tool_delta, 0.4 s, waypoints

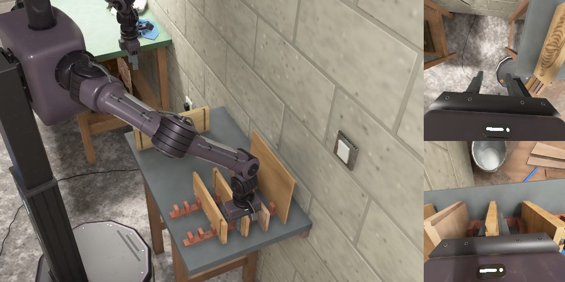R 103 1247 963, 1 100 0, -91 1 -41, 14. L -319 1046 1634, 0 100 0, 41 0 -91, 50. Base. Camera 1286, 0 67 74, 100 0 0

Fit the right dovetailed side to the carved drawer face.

R481502403501500495486 L500501500 B500500500
